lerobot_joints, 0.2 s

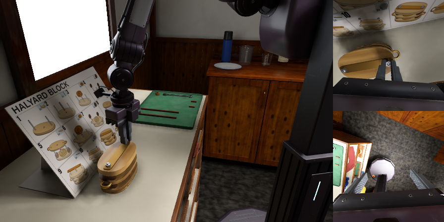R joints 137 34 -123 108 -76 35 157, 457 -165 1242, 0 0 -100, 0 -100 0, 110. L joints 17 120 -113 100 4 19 129, -13 623 962, 0 0 -100, 75 -66 0, 12. Torso joints 880. Base. Camera -689 613 1371, 89 -16 -42, -18 -98 0
{"right_j1.pos": 137.0, "right_j2.pos": 34.4, "right_j3.pos": -122.9, "right_j4.pos": 107.7, "right_j5.pos": -75.5, "right_j6.pos": 34.6, "right_j7.pos": 156.6, "right_grip.pos": 100, "left_j1.pos": 16.8, "left_j2.pos": 120.1, "left_j3.pos": -112.9, "left_j4.pos": 100.3, "left_j5.pos": 3.6, "left_j6.pos": 18.5, "left_j7.pos": 128.6, "left_grip.pos": 11, "t1.pos": 879.5, "forward.pos": 0.0, "left.pos": 0.0, "turn_left.pos": 0.0}

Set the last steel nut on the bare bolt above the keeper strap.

{"right_j1.pos": 137.0, "right_j2.pos": 34.4, "right_j3.pos": -122.9, "right_j4.pos": 107.7, "right_j5.pos": -75.5, "right_j6.pos": 34.6, "right_j7.pos": 156.6, "right_grip.pos": 100, "left_j1.pos": 15.2, "left_j2.pos": 119.8, "left_j3.pos": -112.4, "left_j4.pos": 100.1, "left_j5.pos": 4.7, "left_j6.pos": 18.6, "left_j7.pos": 123.4, "left_grip.pos": 0, "t1.pos": 879.6, "forward.pos": 0.0, "left.pos": 0.0, "turn_left.pos": 0.0}
